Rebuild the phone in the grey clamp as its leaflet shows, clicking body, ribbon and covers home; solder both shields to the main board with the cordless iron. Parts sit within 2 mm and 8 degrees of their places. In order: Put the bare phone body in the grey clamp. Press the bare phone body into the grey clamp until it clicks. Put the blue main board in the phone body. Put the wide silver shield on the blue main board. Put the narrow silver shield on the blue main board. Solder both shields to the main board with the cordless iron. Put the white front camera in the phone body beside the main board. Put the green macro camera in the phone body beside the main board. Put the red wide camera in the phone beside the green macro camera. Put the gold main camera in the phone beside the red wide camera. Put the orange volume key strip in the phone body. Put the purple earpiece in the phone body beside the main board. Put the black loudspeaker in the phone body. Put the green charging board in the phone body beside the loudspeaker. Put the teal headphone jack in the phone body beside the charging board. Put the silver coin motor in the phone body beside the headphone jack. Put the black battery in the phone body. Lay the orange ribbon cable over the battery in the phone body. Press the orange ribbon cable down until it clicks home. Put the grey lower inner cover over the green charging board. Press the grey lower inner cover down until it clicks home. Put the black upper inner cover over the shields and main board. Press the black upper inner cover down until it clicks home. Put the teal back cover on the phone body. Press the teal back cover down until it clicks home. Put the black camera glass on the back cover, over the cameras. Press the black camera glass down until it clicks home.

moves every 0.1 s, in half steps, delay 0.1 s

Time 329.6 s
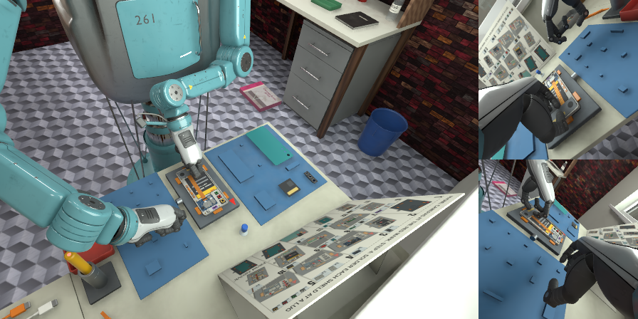C552 R470648310500600500586500552025t516519606i517574607m507544574e392586330 L480656361504600502440500580002t517466607i518440609m506457574e506614439

L570484492t499513500i498487499
L589490491500502502500t497515500i498485499
L597496491
L601496490t499507500
L601498490498500501500e562482515
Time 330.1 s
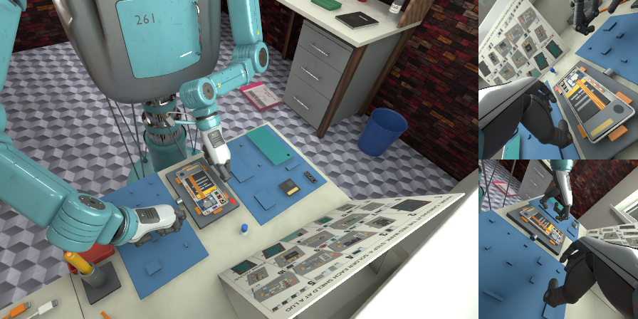C552 R470648310500600500586500552025t516519606i517574607m507544574e392586330 L501653359503600502441500581028t515482607i516423608m506457574e518613442

L601498490
L603498490
L601498490500500502500
L599498489
L597498489498500501500
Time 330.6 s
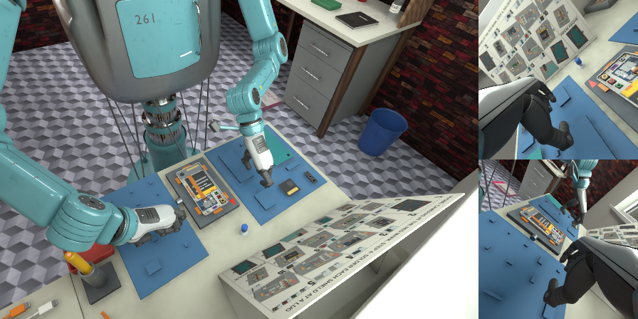C552 R470648310500600500586500552025t516519606i517574607m507544574e392586330 L528653356501600501441500581030t516484607i516422608m506457574e533607445

L591502491
L576502494
L559502494
L545502494e521486499
L530502497
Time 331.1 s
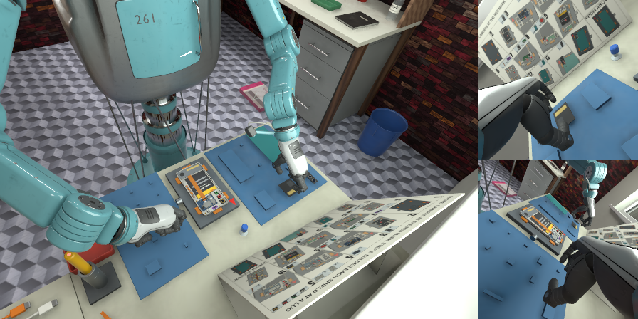C552 R470648310500600500586500552025t516519606i517574607m507544574e392586330 L548653354501600501441500581030t516484607i516422608m506457574e542602446

L515500499
L504500501500500502500
hold
hold
hold
hold
